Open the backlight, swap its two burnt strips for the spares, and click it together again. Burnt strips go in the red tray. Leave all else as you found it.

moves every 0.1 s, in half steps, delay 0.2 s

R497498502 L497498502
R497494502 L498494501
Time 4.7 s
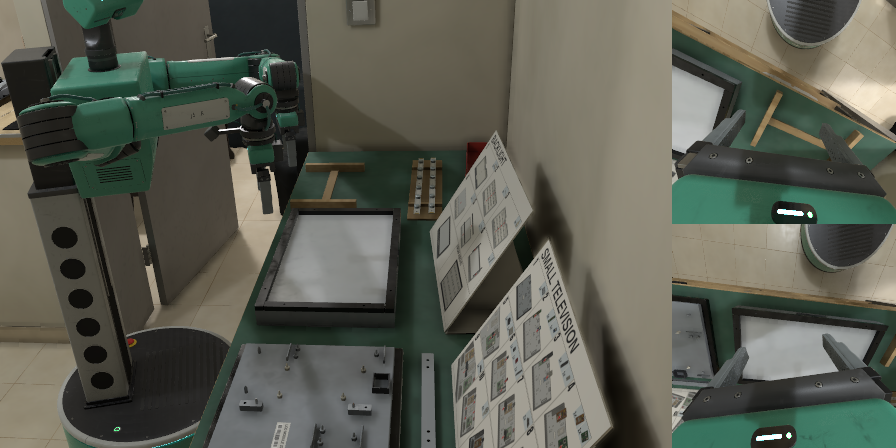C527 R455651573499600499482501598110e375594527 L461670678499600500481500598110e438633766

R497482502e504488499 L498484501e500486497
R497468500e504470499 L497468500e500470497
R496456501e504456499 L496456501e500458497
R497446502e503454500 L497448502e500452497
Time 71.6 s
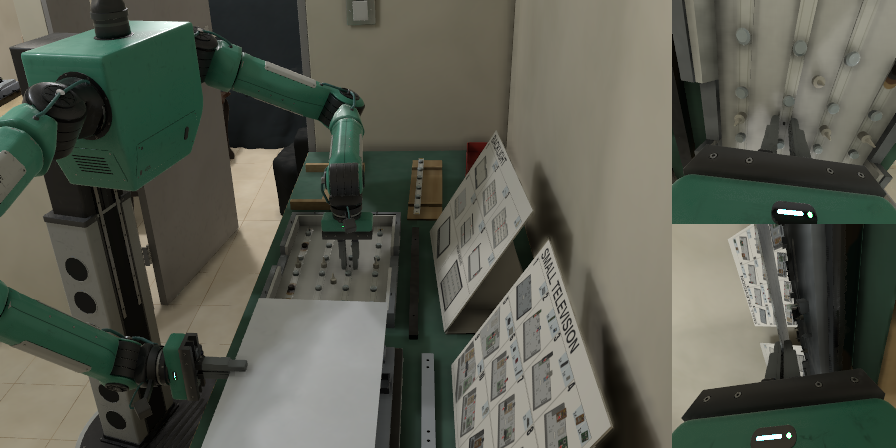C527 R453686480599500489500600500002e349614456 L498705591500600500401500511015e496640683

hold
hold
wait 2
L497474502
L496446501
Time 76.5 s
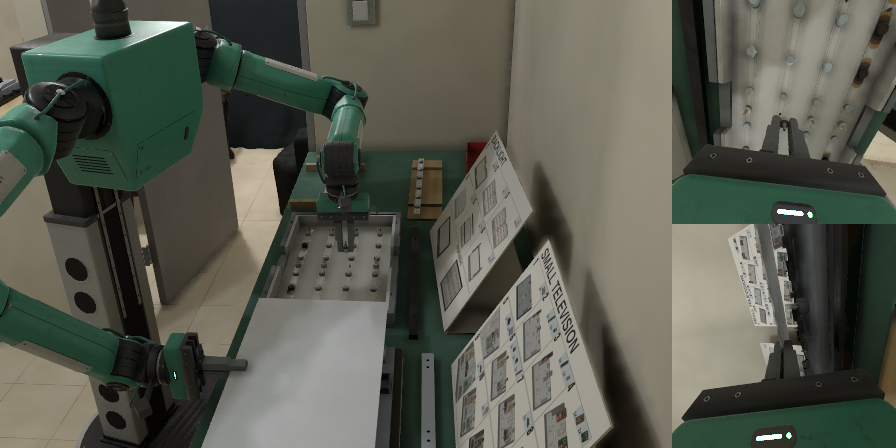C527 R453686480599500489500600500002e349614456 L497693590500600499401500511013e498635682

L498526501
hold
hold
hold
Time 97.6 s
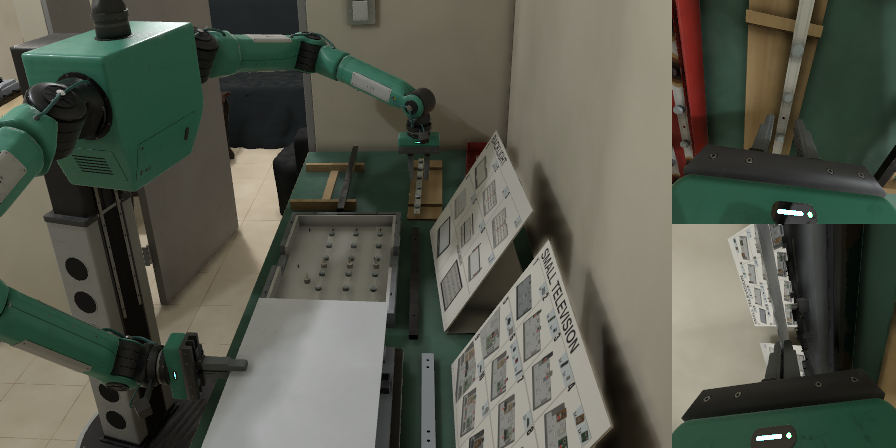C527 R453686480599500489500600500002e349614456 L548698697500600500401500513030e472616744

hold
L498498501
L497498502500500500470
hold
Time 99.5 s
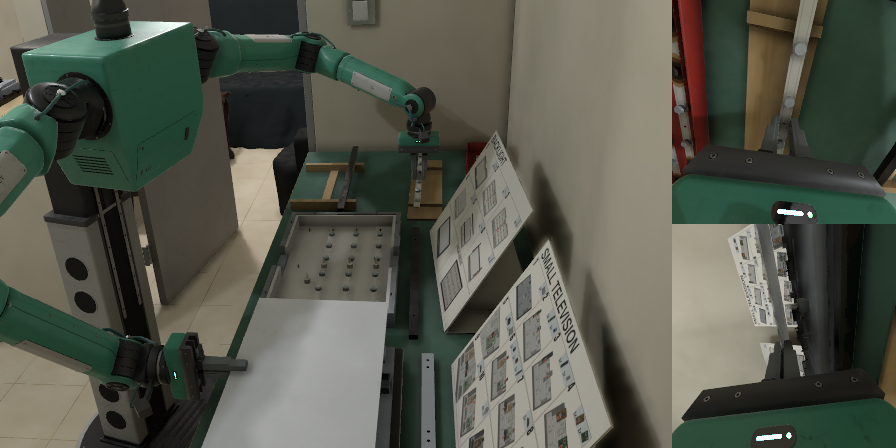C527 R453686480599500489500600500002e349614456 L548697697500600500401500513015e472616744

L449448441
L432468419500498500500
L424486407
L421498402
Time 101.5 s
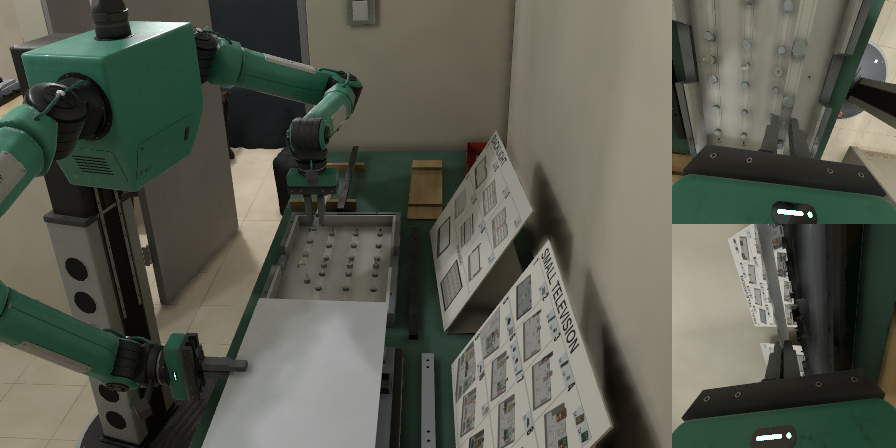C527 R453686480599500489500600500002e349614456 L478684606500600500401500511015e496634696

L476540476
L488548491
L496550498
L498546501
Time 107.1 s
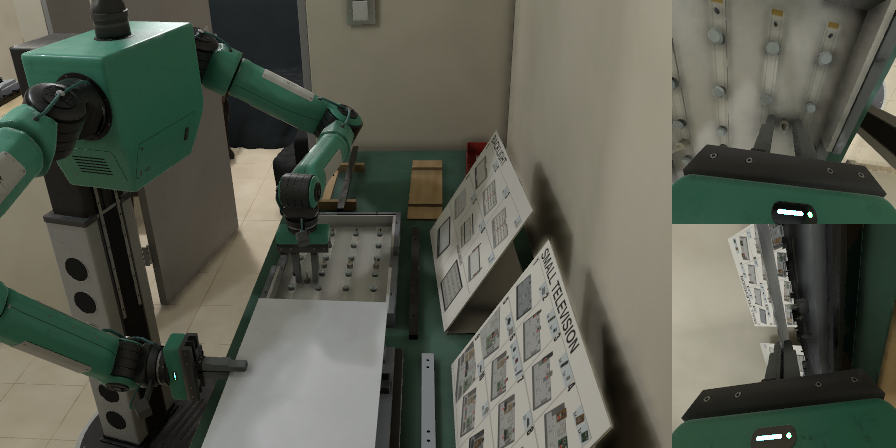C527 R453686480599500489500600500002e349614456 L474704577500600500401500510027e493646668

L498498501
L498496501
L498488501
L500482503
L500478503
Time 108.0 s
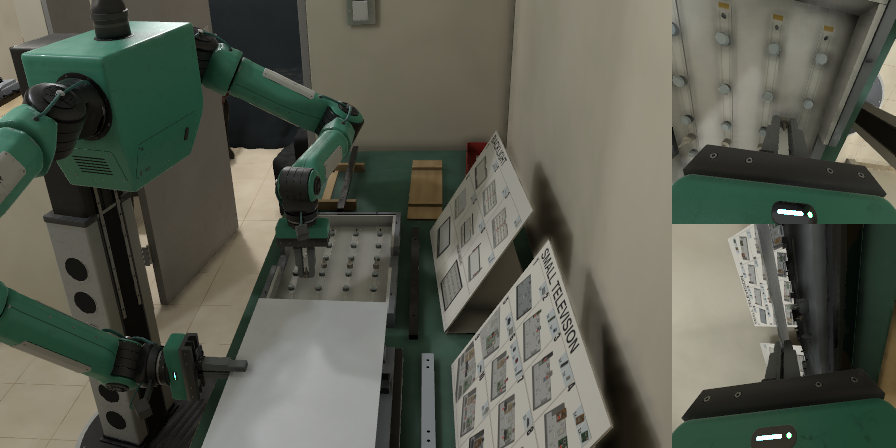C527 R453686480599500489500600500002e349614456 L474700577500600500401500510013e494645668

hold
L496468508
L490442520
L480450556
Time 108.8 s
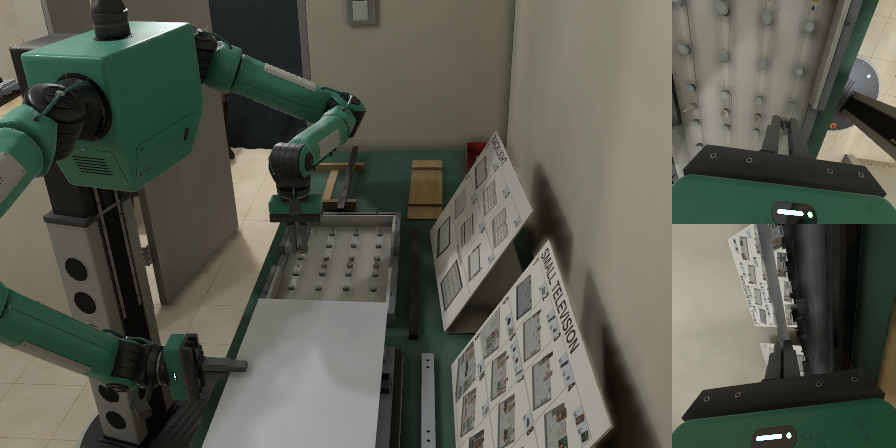C527 R453686480599500489500600500002e349614456 L470691590500600500401500510013e496641677

L496542508
L500528503
hold
hold
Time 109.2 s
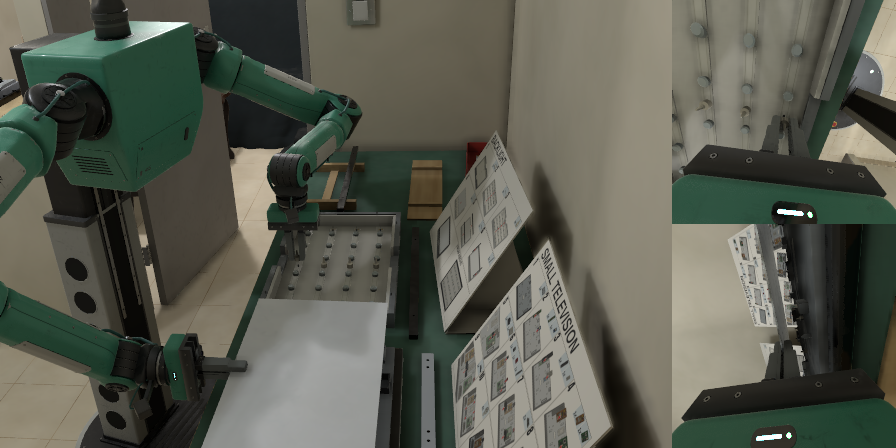C527 R453686480599500489500600500002e349614456 L468700594500600501401500510013e494645683

L497498502
hold
hold
hold
hold
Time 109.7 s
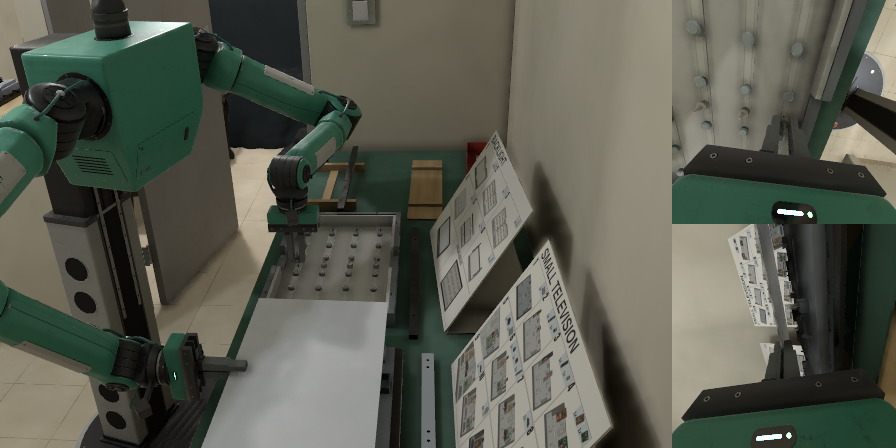C527 R453686480599500489500600500002e349614456 L468701594500600500401500510013e493645683

hold
L500504503
L501508502
L500512503
L498512501
L498508501
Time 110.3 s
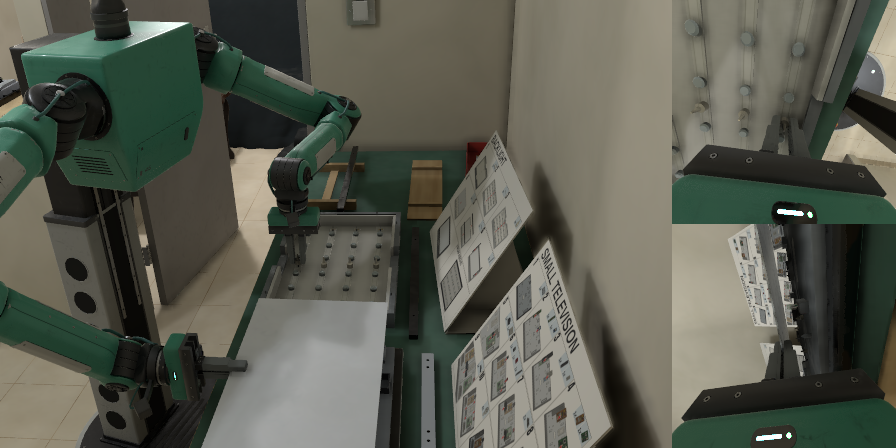C527 R453686480599500489500600500002e349614456 L469702594500600500401500510013e493645683

hold
hold
L500512503
L500524503
L500524503
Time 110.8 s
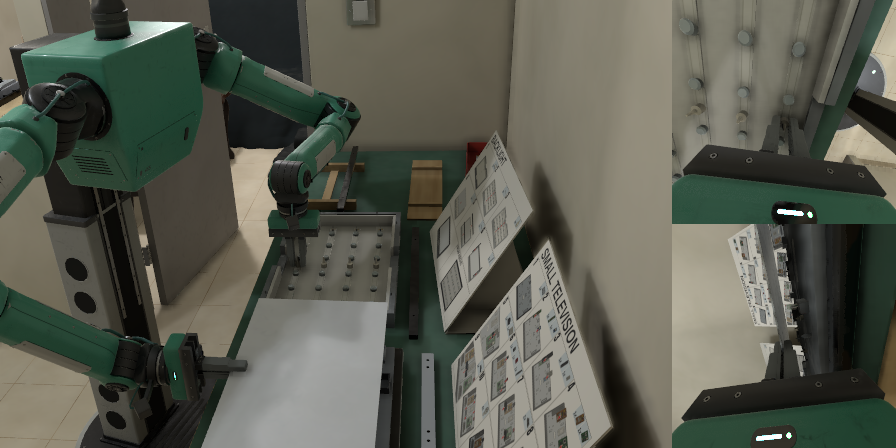C527 R453686480599500489500600500002e349614456 L468703594500600500401500510013e493646683

hold
hold
hold
hold
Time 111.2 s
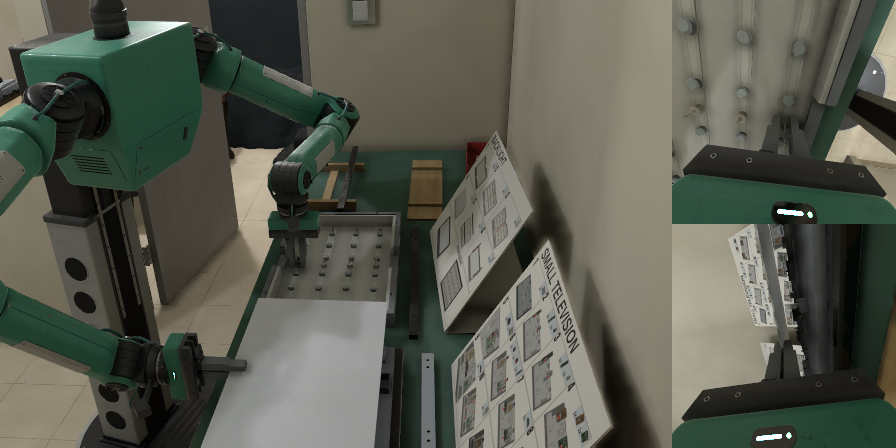C527 R453686480599500489500600500002e350614456 L468704594500600500401500510013e492646683

L500506503
L500494503
L500492503
hold
L500492503499500498500
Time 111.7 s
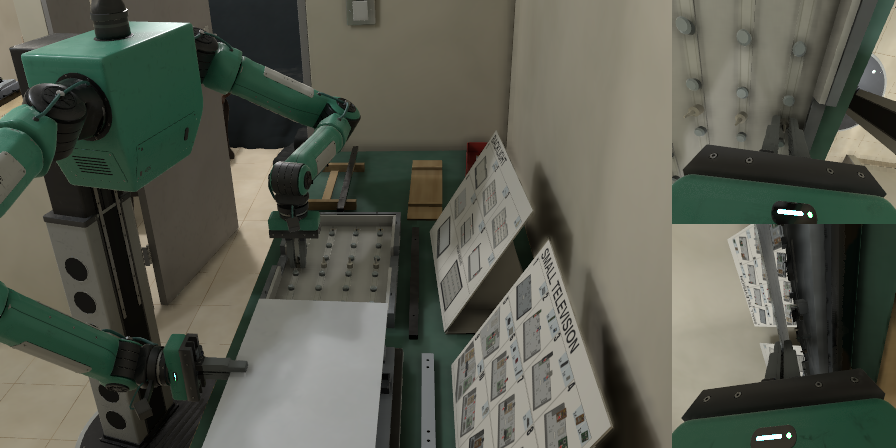C527 R453687480599500489500600500002e349614456 L468704594499600501401499510013e493647683

hold
L500492503500500500510
hold
hold
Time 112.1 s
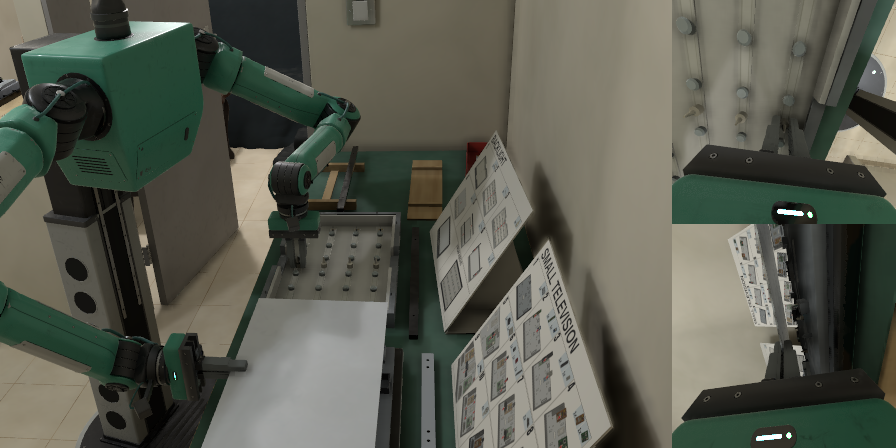C527 R453686480599500489500600500002e349614456 L468704594500600500401500510013e492647683

hold
hold
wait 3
L497470502
L500442503
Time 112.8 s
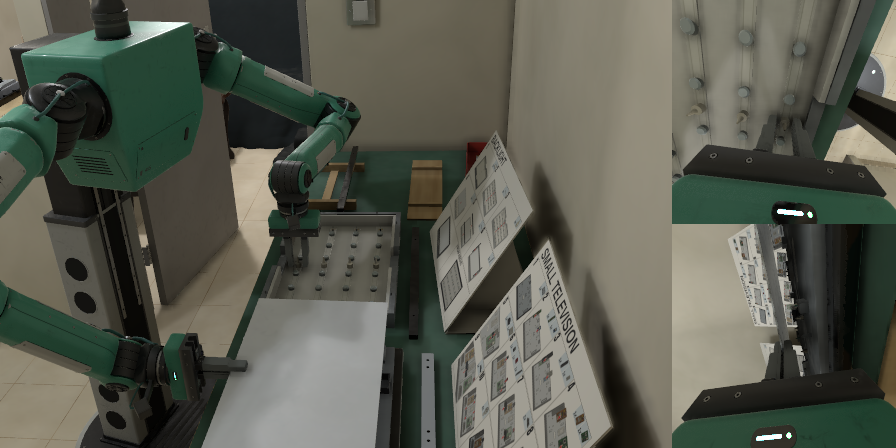C527 R453686480599500489500600500002e349614456 L469703594500600500401500510023e493646683

L510422500
L523420497500500500510
L557438488
L591466480
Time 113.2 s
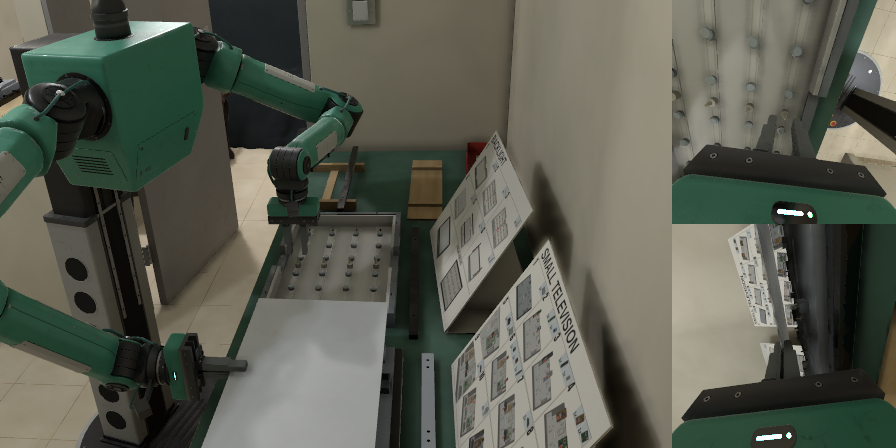C527 R453686480599500489500600500002e349614456 L469693594500600500401500510023e495642683

L611486474
R501496507 L616494473
R502496532 L616498473
R504496560 L616498473
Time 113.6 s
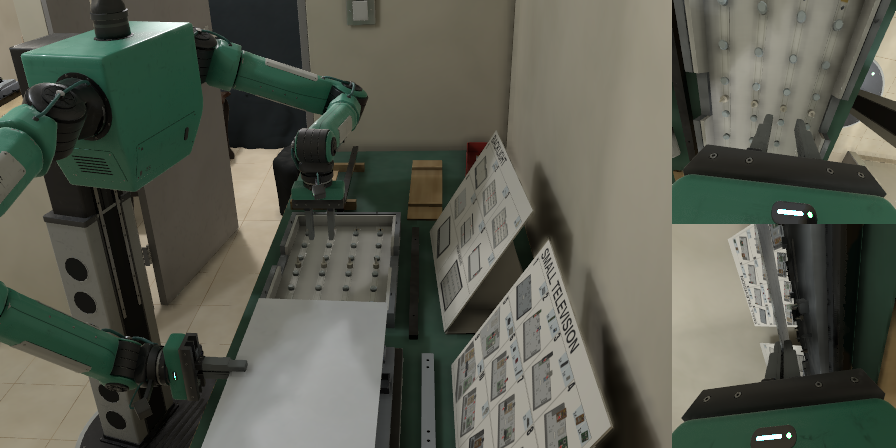C527 R453686480599500489500600500002e349614456 L486685590499600500401499510033e499635681

R509496592 L617498474
R512494615e552544505 L616500473
R512496625e565550508 L610506475
R512496625500496497500e570558514 L597518478499500496500
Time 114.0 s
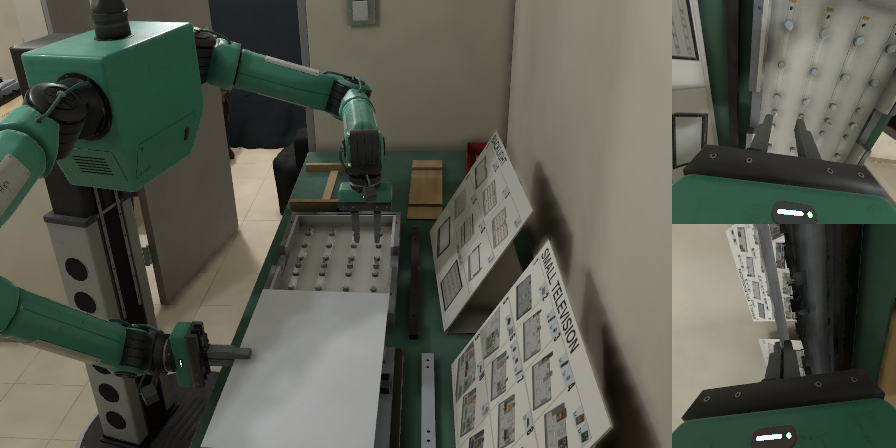C527 R454686491599500488500600500002e353618456 L512684584499600500401499510033e501630676

R513496627e570566521 L567536485
R511494628e572574530 L538552493
R511492628e576576539 L514554499
R512496625e577580549 L503548500
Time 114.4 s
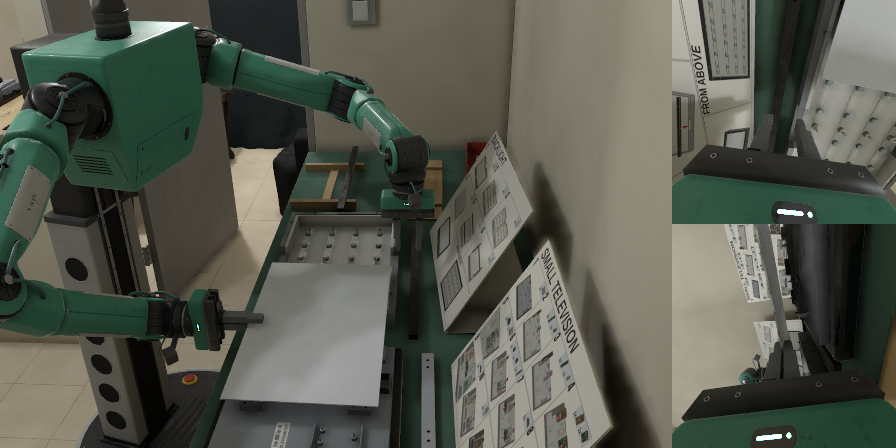C527 R457687517599501489499600500002e367631459 L532688579499600500401499510033e501629667

R512496625e576580558 L498526501
R512496625e573582567
R512494625e572580579 L498498501
R512496625e568576587 L498498501500500500500
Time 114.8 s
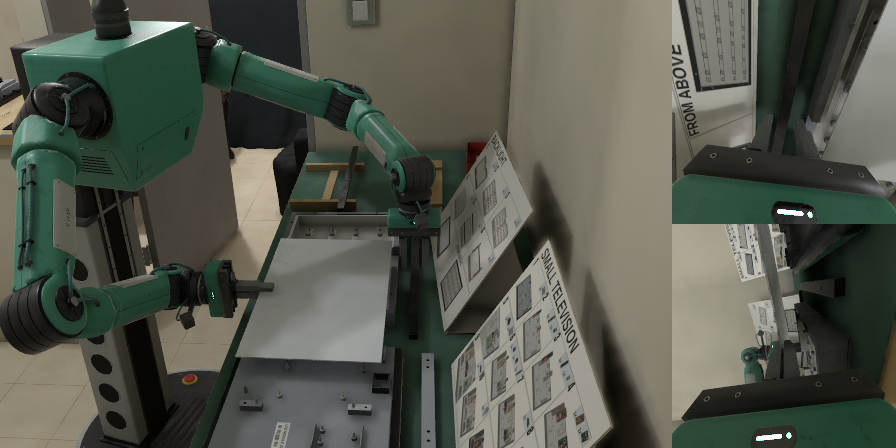C527 R460686544599501489499600500002e383648469 L534698578500600500401500510033e500632664

R512494625e563570593
R511496624e558564600
R510496614e548556597 L497498502
R509498599e538544587
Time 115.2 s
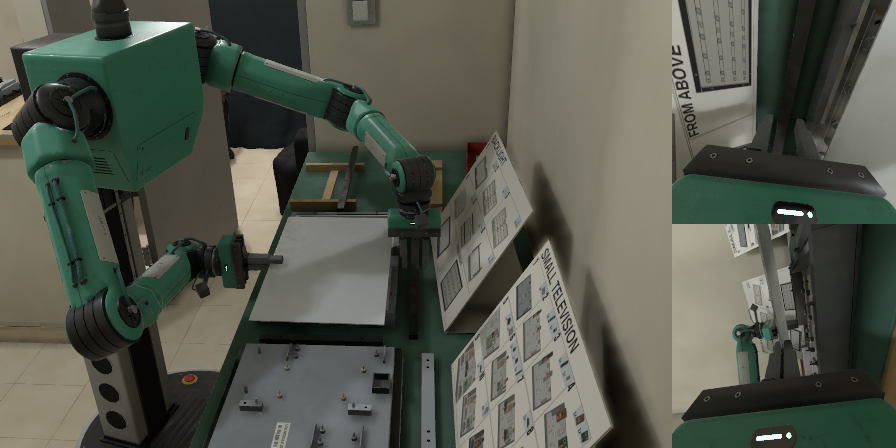C527 R463686570599501489499600500002e397664488 L534698578500600500401500510033e500632664

R505508568e522528561
R501518537e510516535
R500526513e500508516
R498526504e498506507
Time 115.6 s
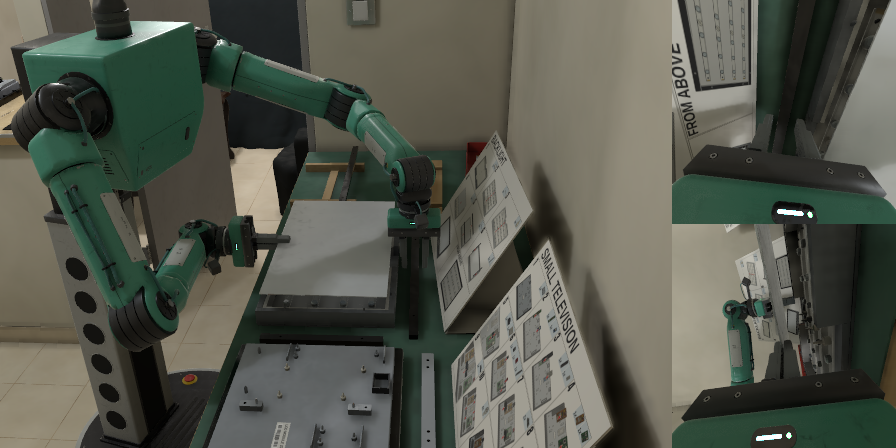C527 R465687591599501489499600500002e405674506 L534698579500600500401500510033e500632664

R497516500e497502502
R497504500500500500500 L498498501
hold
hold
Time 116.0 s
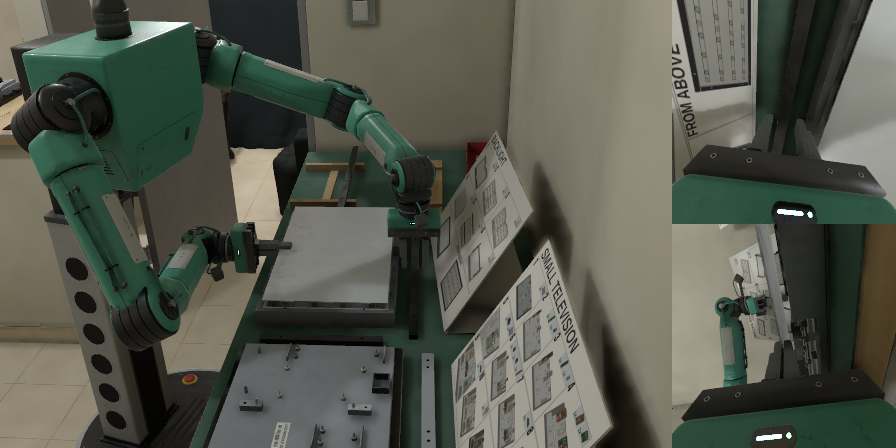C527 R465692592599501490499600500002e404676508 L534698578500600500401500510033e500633664

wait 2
R499498498 L497498500
hold
R497498500498502497500
L497498500
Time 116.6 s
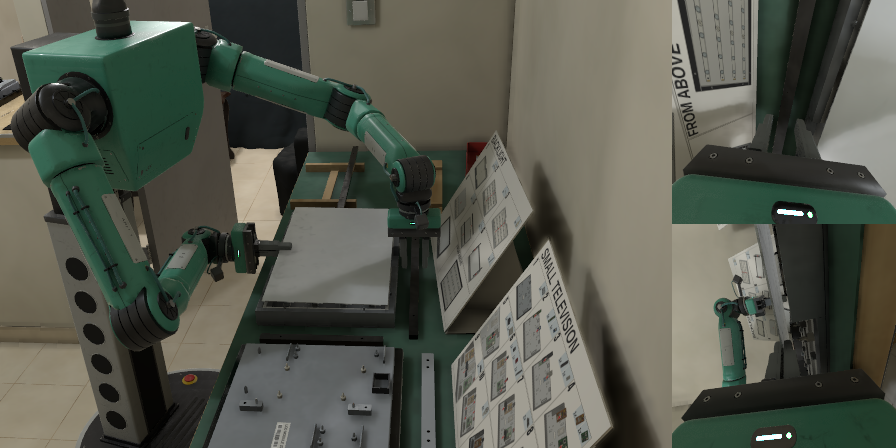C527 R465693592599502489498600500002e404676508 L534698578500600500401500510033e500632664

R498498501500500497500
hold
hold
R497496500
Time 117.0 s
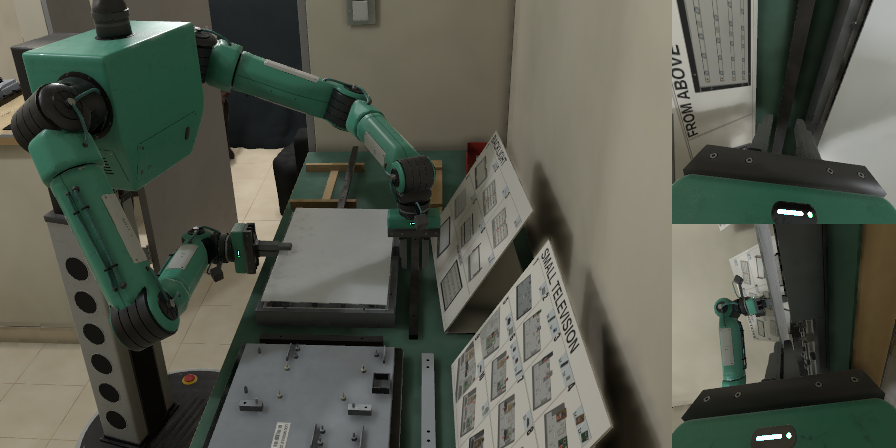C527 R465693592599501489499600500002e404676508 L534698578500600500401500510033e500632664

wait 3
R497504500
R497512500
R499514498500500500500
R500512500
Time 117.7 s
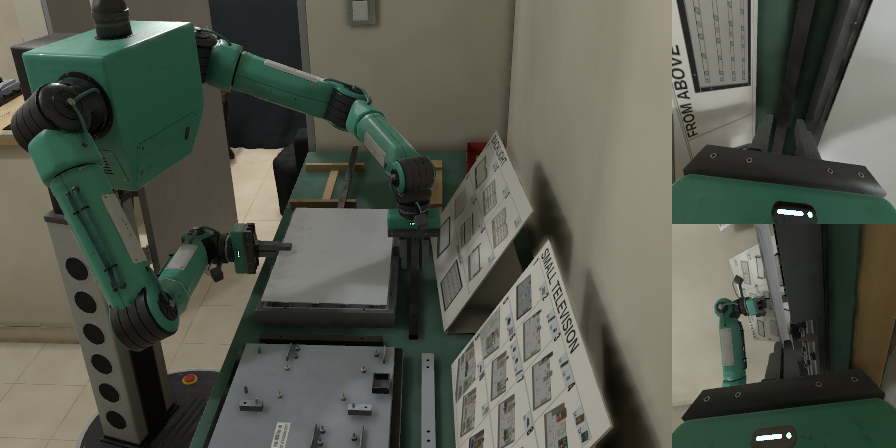C527 R465693592599501489499600500002e404676508 L534698578500600500401500510033e500632664

R501506502499500498500
R501504502
R500504500502500499500
R497506500500500497500
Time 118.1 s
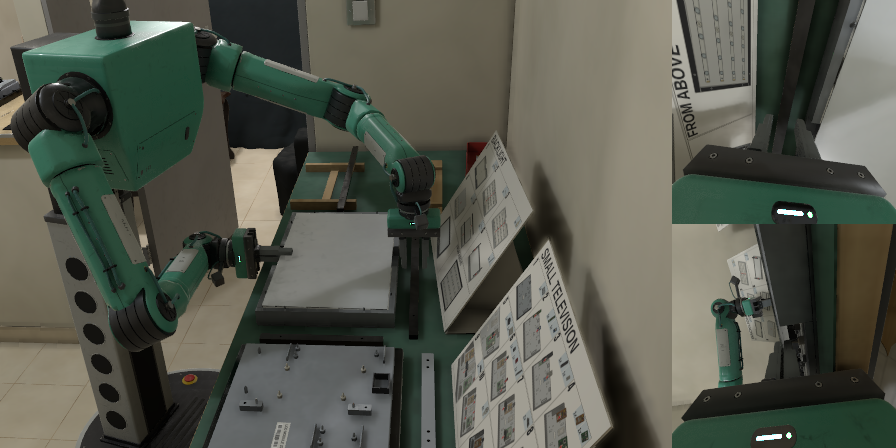C527 R465696592599501489499600499002e403677508 L534698578500600500401500510033e500632664

R497504500500500497500
hold
hold
R494500499
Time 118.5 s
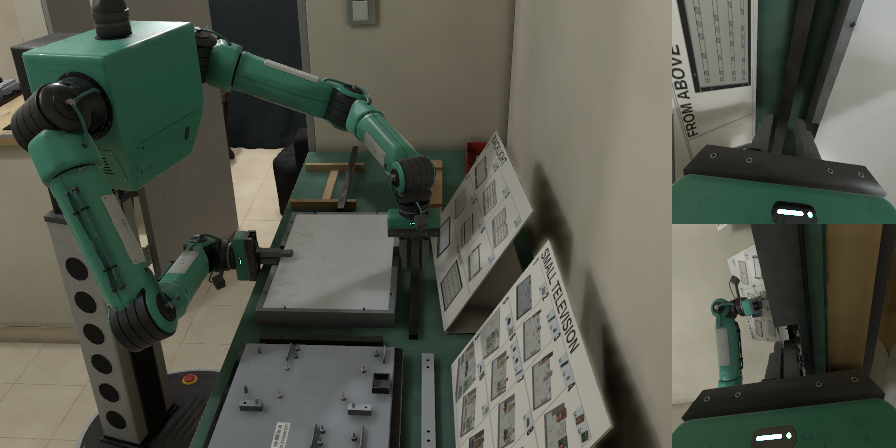C527 R466697592599500489500600499002e403677508 L534698578500600500401500510033e500632664

R493500498
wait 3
R496502498500500500512
hold
hold
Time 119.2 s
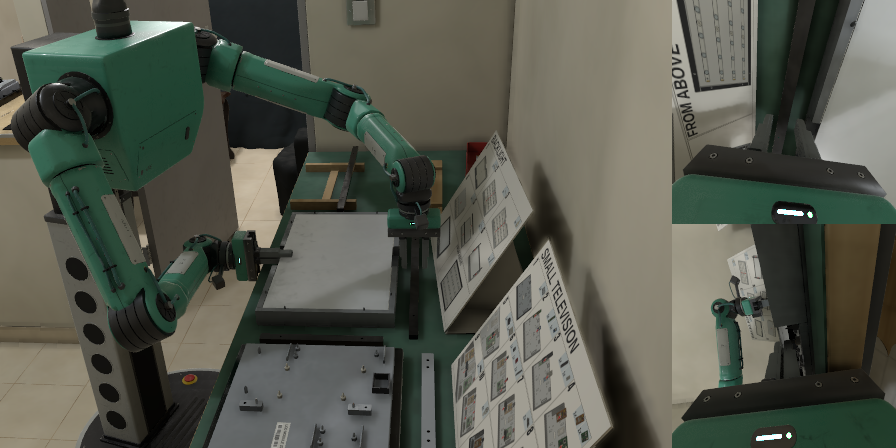C527 R465697592599500489500600499002e403677508 L534698578500600500401500510033e500632664

hold
hold
hold
R481498502e500500500 L498512501
R464498506e493504501 L498526501
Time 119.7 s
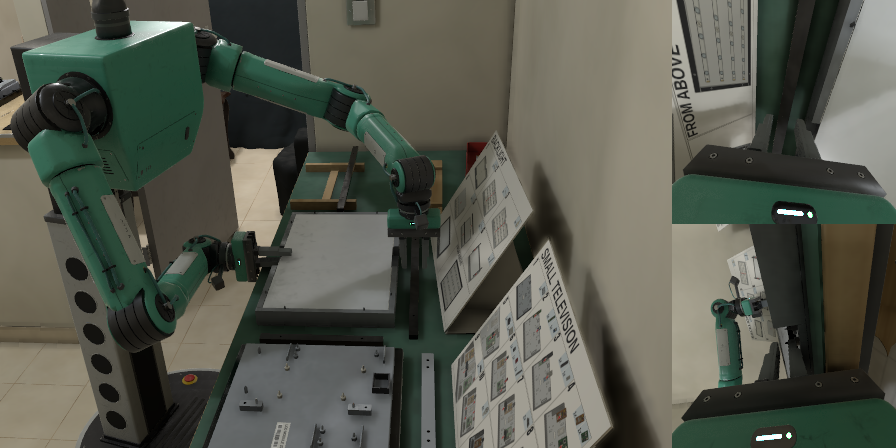C527 R465697591599500489500600499013e403677508 L534698578500600500401500510033e500632664

R455498505e486508501 L497532500
R457498506e484508502 L497526500
R461498505 L498516501
R465498504 L498504501
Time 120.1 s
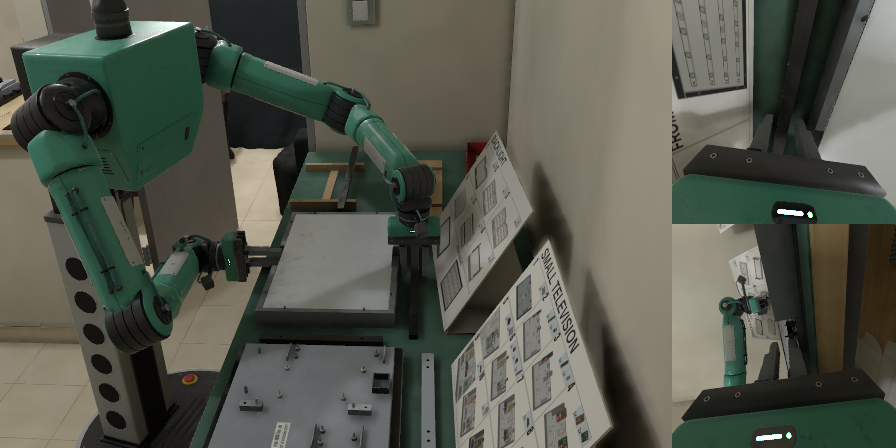C527 R458697592599500489500600499014e401678508 L534704578500600500401500510033e499634663

R478498502
hold
hold
L498498501500500500467
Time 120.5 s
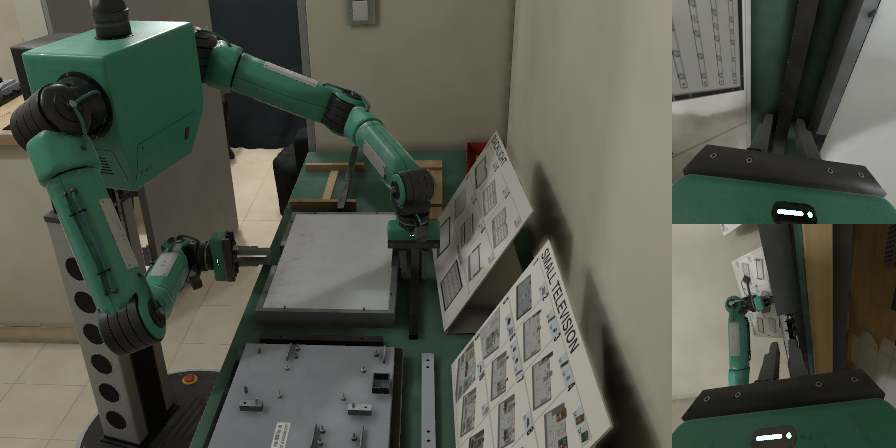C527 R452697593599500489500600499014e398679509 L534705578500600500401500510033e498635663

hold
hold
hold
L498496501
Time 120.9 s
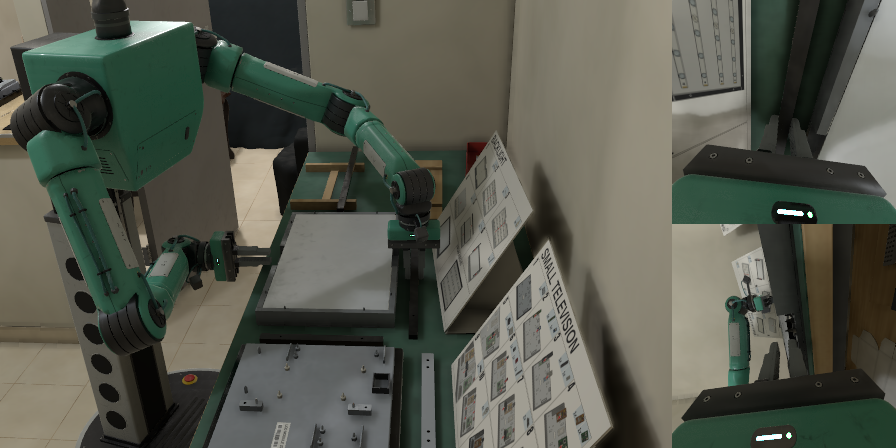C527 R453697593599500489500600499014e398679509 L534705578500600500401500510017e498635663

L498488501
L498480501
L498476501
L498478501
L497486500
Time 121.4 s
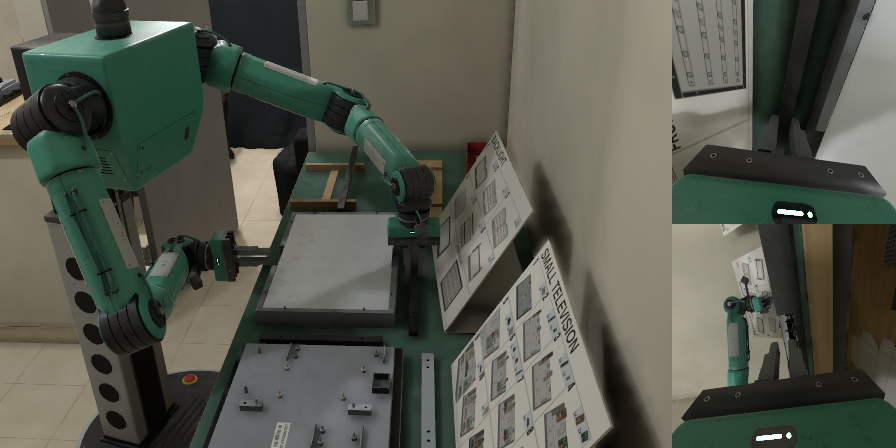C527 R453697593599500489500600499014e398679509 L534703578500600500401500510017e499635663

L497494500
hold
hold
L497470502
L492444506
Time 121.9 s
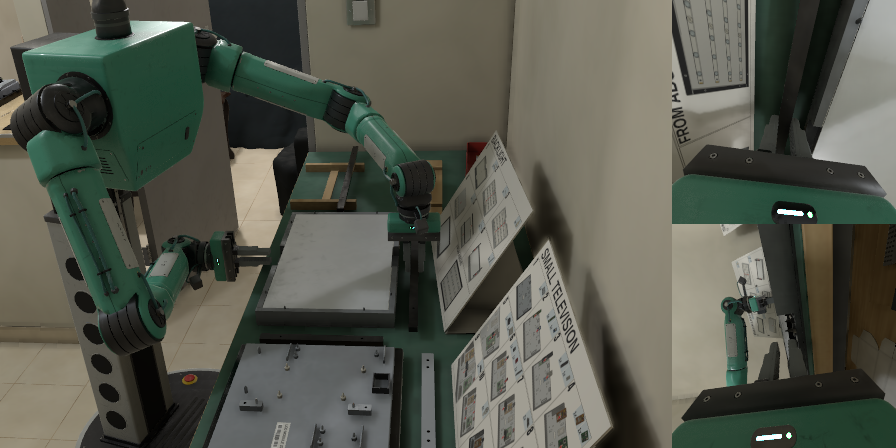C527 R453697593599500489500600499014e398679509 L534701578500600500401500510017e499633664

L468444527
L446466548
L447492549
L463508534
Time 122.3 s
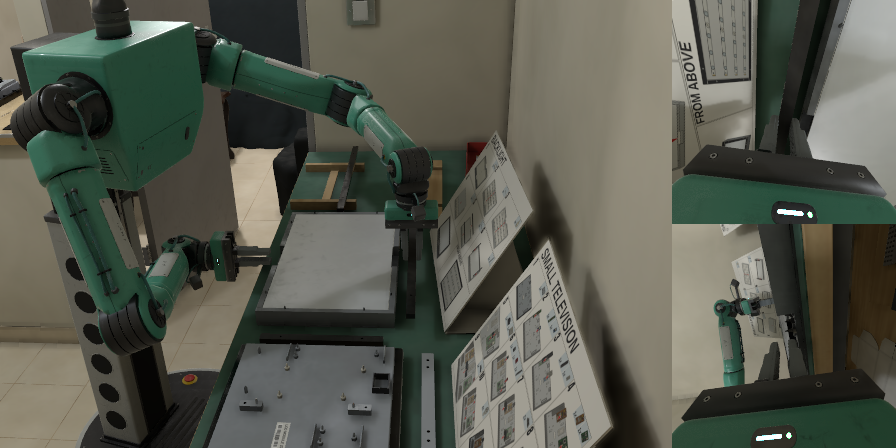C527 R453697593599500489500600499014e398679509 L531693580500600500401500510017e501630668

L480510516
hold
L497500500
hold
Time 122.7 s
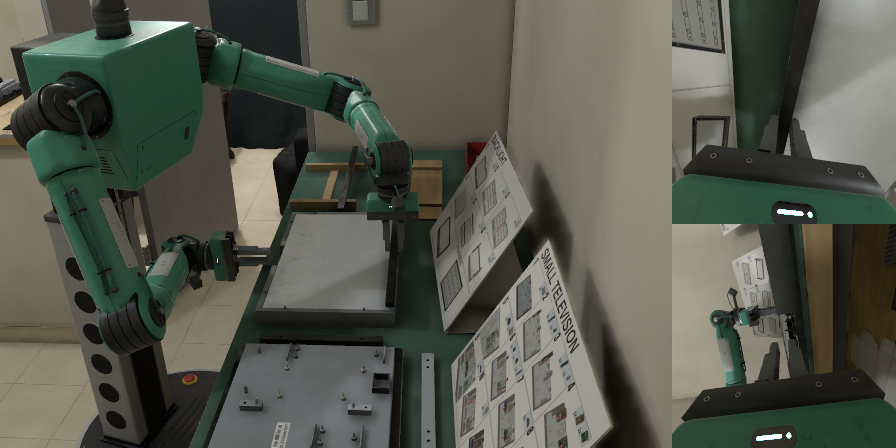C527 R453697593599500489500600499014e398679509 L523693588500600500401500510017e500631677

hold
hold
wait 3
L498502501
L498508501
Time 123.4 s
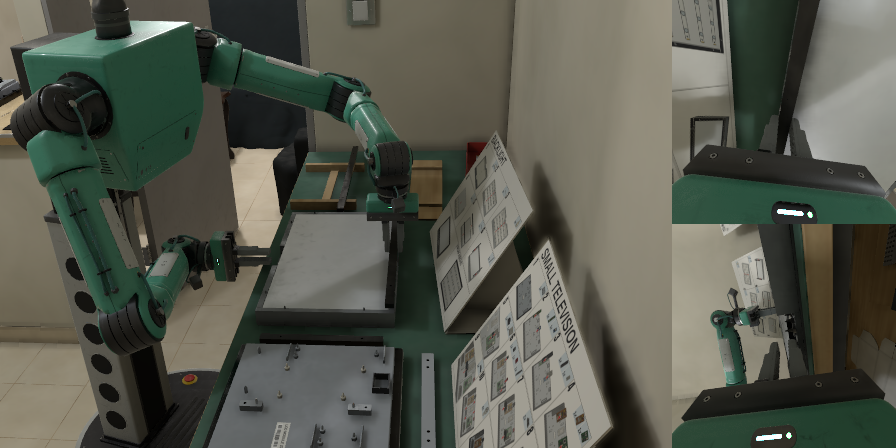C527 R453697593599500489500600499014e398679509 L523693588500600500401500510017e500632677

L498512501
L497512500
L496508501
hold
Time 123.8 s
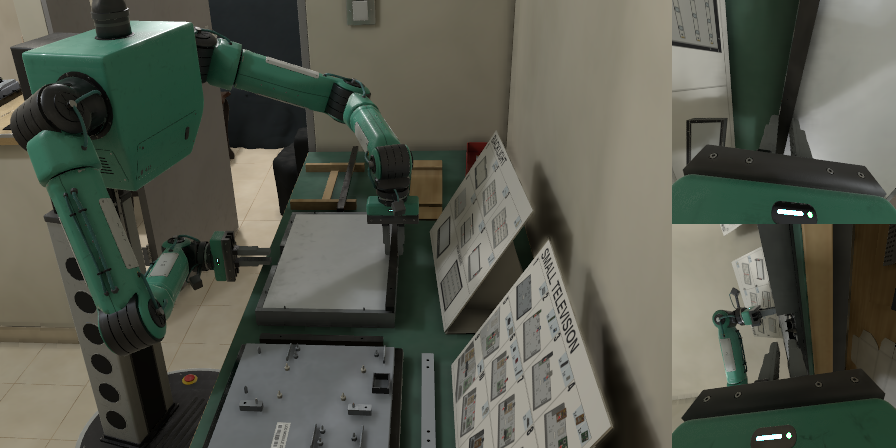C527 R453697593599500489500600499014e398679509 L523695588500600500401500510017e500632677

hold
L498500501
L498502501
L498512501
L497524500
L498526501
hold
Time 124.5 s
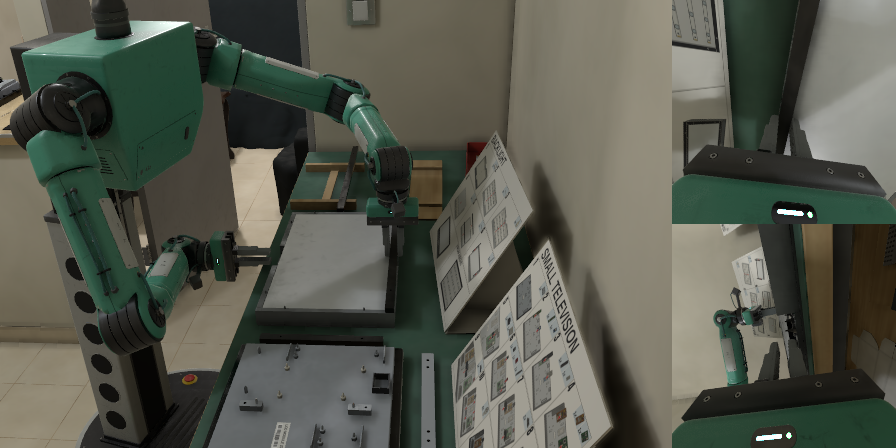C527 R452697593599500489500600499014e398679509 L523696588500600500401500510017e500633677

hold
L497508500
L497494500
L497492500
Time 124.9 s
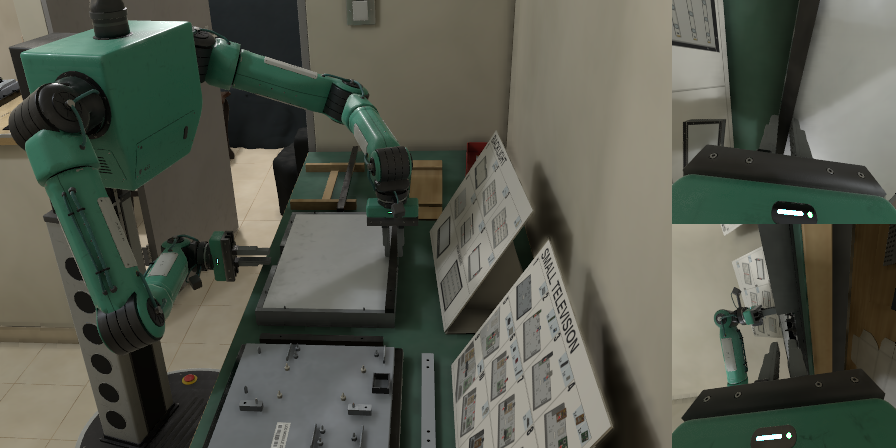C527 R452697593599500489500600499014e398679509 L523696588500600500401500510017e499633677

hold
hold
hold
L497492500500500500513
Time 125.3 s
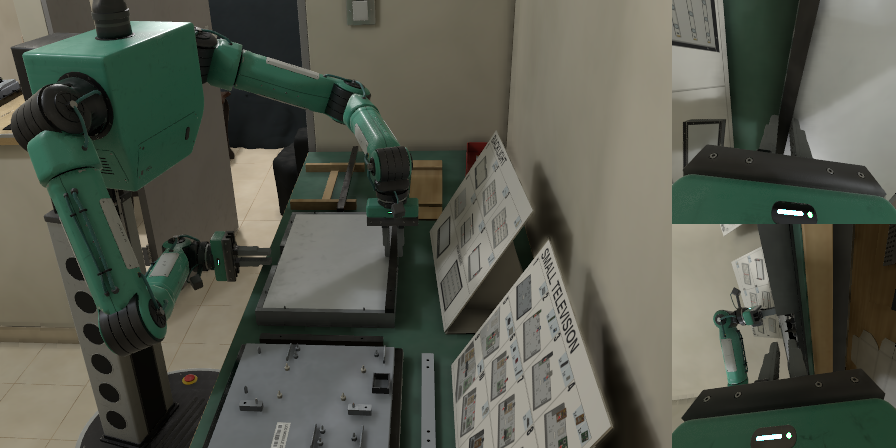C527 R453697593599500489500600499014e398679509 L523696588500600500401500510017e500633677

hold
hold
hold
L498500501
